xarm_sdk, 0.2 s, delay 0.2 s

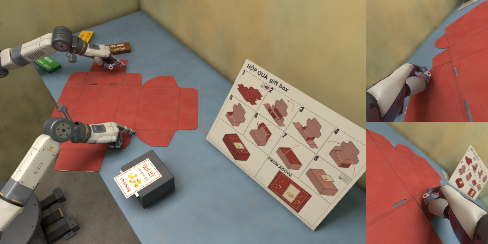R 641 -251 793, 21 -1 -98, 98 -4 21, 0, tips 38 83 86, 22 115 120, 5 40 64, -10 37 59, -21 38 54. L 741 115 811, 19 -3 -98, -97 17 -20, 0, tips 38 -83 86, 22 -110 122, 6 -40 64, -10 -38 59, -21 -38 55. Camera 572 -894 1604, 30 58 -76, 89 -46 -1
right.set_servo_cartesian([640.7, -251.3, 793.0, 167.7, 0.2, 87.8])
right.set_gripper_position(0)
right.move_thumb(38.4, 83.1, 85.9)
right.move_index(22.4, 115.3, 120.0)
right.move_middle(5.5, 40.4, 63.8)
right.move_ring(-9.8, 37.4, 58.6)
right.move_little(-20.9, 37.6, 54.3)
left.set_servo_cartesian([740.6, 115.4, 811.2, -168.7, 0.4, -99.8])
left.set_gripper_position(0)
left.move_thumb(38.0, -83.3, 86.0)
left.move_index(21.7, -110.5, 122.3)
left.move_middle(5.5, -39.9, 64.0)
left.move_ring(-9.9, -38.1, 58.8)
left.move_little(-20.9, -37.8, 54.8)

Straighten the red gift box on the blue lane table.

right.set_servo_cartesian([642.5, -252.3, 790.8, 168.0, 0.1, 87.9])
right.move_thumb(38.4, 83.1, 85.8)
right.move_index(22.9, 114.3, 121.1)
right.move_middle(5.5, 39.7, 64.3)
right.move_ring(-9.9, 37.3, 58.7)
right.move_little(-20.4, 37.7, 54.1)
left.set_servo_cartesian([751.6, 101.6, 792.8, -167.8, 0.1, -100.3])
left.move_thumb(38.3, -82.6, 85.9)
left.move_index(21.6, -111.9, 121.7)
left.move_middle(5.5, -39.9, 63.9)
left.move_ring(-10.1, -37.9, 58.8)
left.move_little(-20.3, -38.0, 54.8)
